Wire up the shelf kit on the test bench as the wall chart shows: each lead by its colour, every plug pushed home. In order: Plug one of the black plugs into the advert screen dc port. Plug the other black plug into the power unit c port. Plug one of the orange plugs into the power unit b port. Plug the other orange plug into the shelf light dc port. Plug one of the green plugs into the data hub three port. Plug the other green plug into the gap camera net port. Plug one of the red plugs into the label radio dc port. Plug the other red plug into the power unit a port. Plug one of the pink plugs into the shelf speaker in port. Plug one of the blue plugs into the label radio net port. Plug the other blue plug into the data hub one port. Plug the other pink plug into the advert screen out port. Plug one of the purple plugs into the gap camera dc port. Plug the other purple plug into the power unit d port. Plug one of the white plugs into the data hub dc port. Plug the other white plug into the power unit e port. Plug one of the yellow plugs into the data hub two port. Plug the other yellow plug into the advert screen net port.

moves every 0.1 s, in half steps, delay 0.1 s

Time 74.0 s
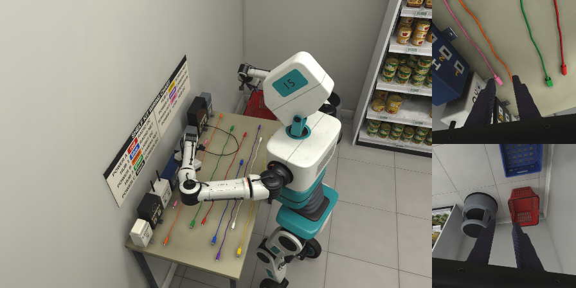C546 R540834685527586543421494560032e587774618 L438834499478593471579499438032e456766444

hold
hold
hold
R498500501
hold
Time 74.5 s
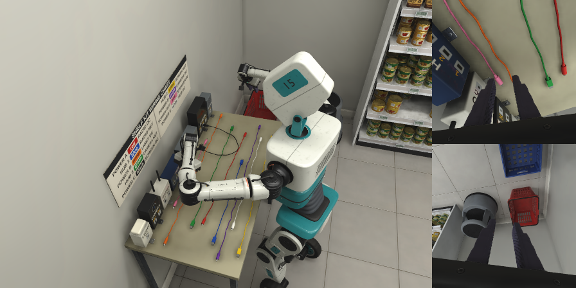C546 R540833685527586543420494560032e587774618 L438834500478593471579499438032e456766444

hold
hold
B500500503
B496500514
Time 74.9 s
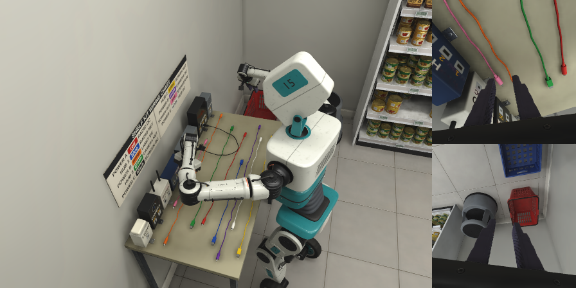C546 R540833685526586543420494560032e587774618 L438834499478593471579499439032e456766444

B490500530
R497498497 L499500496 B484499546
L500498494 B480499557
R499498498 L501500496 B478499564
